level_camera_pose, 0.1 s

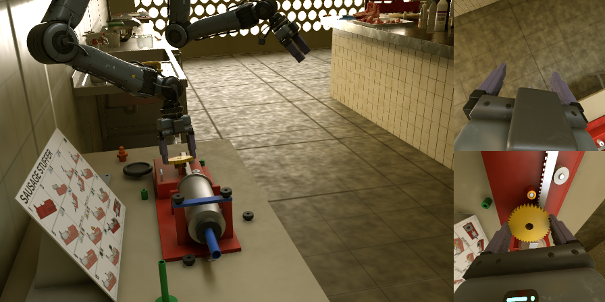R -163 525 1292, 10 97 -23, 90 1 44, 77. L 264 296 1677, 62 77 -15, -35 10 -93, 94. Base. Camera 643, -1 37 93, 100 4 0
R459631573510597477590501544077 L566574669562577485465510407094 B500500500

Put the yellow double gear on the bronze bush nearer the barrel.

R460632572507599487590500545065 L566574670562577485465510407094
